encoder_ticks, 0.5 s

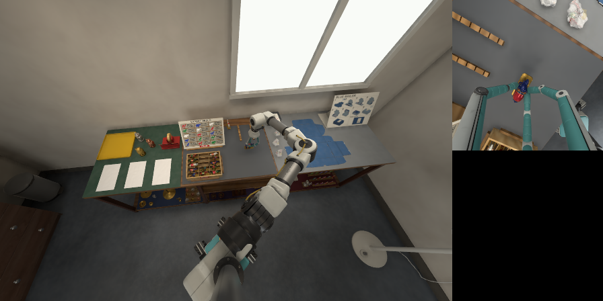R joints 15 92 -32 74 -83 73 20, 389 -668 126, 0 0 -100, -79 61 0, 15, tips 0 -30 203, 6 2 199, -6 3 200. Torso joints 390. Base. Head -44 58. Camera 40 -62 1141, 38 -36 -85, -69 -72 0
2214,3096,1684,2886,1107,2876,2272,15,0,-30,203,6,2,199,-6,3,200,390,0,0,2048,1549,2708

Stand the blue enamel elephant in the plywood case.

2364,2937,1757,2983,896,3058,2450,1,0,-21,201,3,-2,198,-2,-6,197,390,0,0,2048,1551,2709
